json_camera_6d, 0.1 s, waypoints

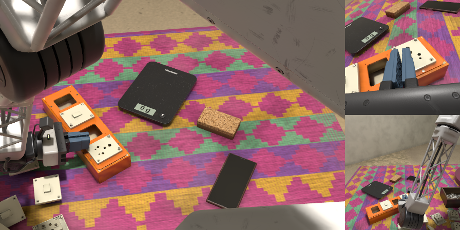R -221 64 1167, 94 -9 33, 28 73 -63, 4. Camera 1018, 3 -66 -75
{"arm": {"position": [-0.221, 0.064, 1.167], "rotation": [0.184, -0.682, -0.708, 0.285, 0.726, -0.626], "gripper": 0.004}}

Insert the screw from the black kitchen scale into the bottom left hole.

{"arm": {"position": [-0.221, 0.065, 1.167], "rotation": [0.187, -0.680, -0.709, 0.292, 0.728, -0.621], "gripper": 0.000}}
